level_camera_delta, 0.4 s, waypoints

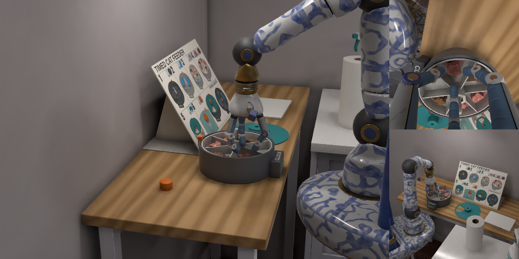R 124 545 1310, -1 100 1, -91 -1 41, 38, tips 0 -27 147, 24 14 147, -23 13 147. Base. Camera 641, -1 36 93, 100 2 0

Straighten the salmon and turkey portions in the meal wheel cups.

R492472502500516500501t500500500i500500500m500500500 B500500500
